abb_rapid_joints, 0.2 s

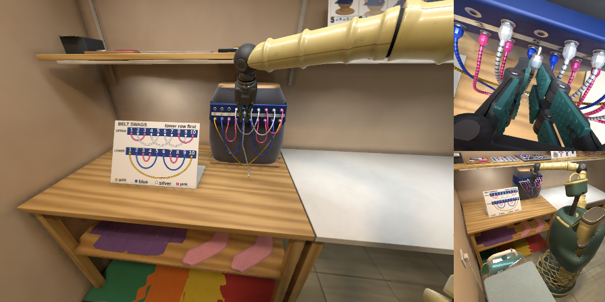R joints 149 32 47 97 -68 -71 64, 792 -195 1106, 43 -12 -89, -27 -96 0, 12. Torso joints 413. Head -9 28. Camera 140 -15 1289, 87 -14 -47, -16 -99 0
MoveAbsJ [149.2,32.2,46.9,97.2,-67.7,-70.8,64.1], vmax, fine, tool0;
g_MoveTo 11.5;
Set_torso [412.7];
Set_head [-9.0,28.0];

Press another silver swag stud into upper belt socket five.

MoveAbsJ [149.2,32.2,46.9,97.1,-67.7,-70.8,64.1], vmax, fine, tool0;
g_MoveTo 0.0;
